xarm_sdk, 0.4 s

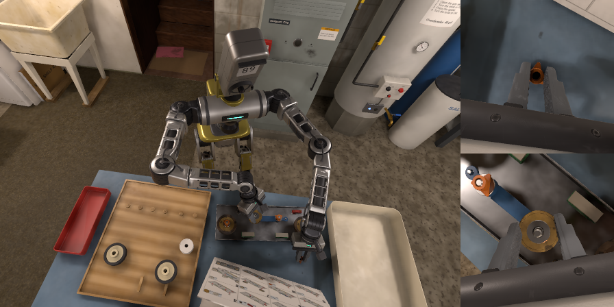R 495 9 72, 34 26 -91, 61 -80 0, 42. L 684 146 19, 41 -12 -90, -29 -96 0, 18. Base. Camera 776 -221 1014, -53 17 -83, 23 97 5
right.set_servo_cartesian([495.3, 9.4, 72.1, -179.9, -25.1, 37.2])
right.set_gripper_position(324)
left.set_servo_cartesian([683.6, 145.5, 18.7, 179.9, -25.3, -16.7])
left.set_gripper_position(138)
base.move(0.0, 0.0, 0.0)

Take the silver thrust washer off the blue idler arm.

right.set_servo_cartesian([495.4, 9.6, 71.1, -179.9, -25.1, 37.2])
right.set_gripper_position(130)
left.set_servo_cartesian([684.2, 145.8, 19.6, 179.9, -25.2, -16.7])
left.set_gripper_position(324)
